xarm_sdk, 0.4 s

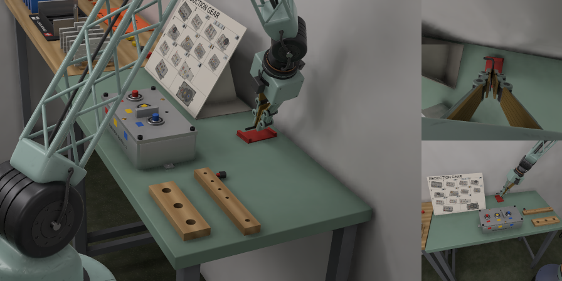R 452 -704 56, 46 -12 -88, -88 -13 -45, 5. Base. Camera -1006 161 869, 80 -39 -46, -41 -91 5
arm.set_servo_cartesian([452.0, -704.1, 56.1, -152.9, -9.5, -86.6])
arm.set_gripper_position(25)
base.move(0.0, 0.0, 0.0)

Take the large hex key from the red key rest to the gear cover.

arm.set_servo_cartesian([450.7, -652.8, 95.3, -156.6, -15.8, -54.9])
arm.set_gripper_position(0)
base.move(0.1, -0.1, 0.0)
